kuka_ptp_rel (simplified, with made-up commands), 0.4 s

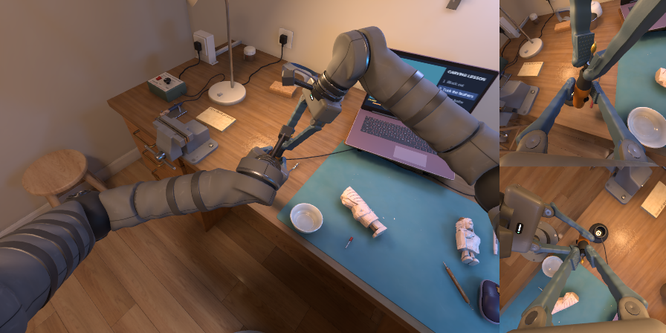R joints 67 29 -57 92 -132 110 -83, 564 -52 217, 0 42 -91, 97 22 10, 10. L joints 49 20 -73 116 36 -104 -107, 565 -25 154, 79 -16 -59, -45 -81 -38, 31. Camera 97 6 663, 64 5 -76, 8 -100 0

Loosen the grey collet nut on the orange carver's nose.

R: PTP_REL {A1 0.07, A2 0.11, A3 -0.22, A4 0.07, A5 0.24, A6 -0.32, A7 -0.94}
R: GRIP(25.6)
L: GRIP(0.4)
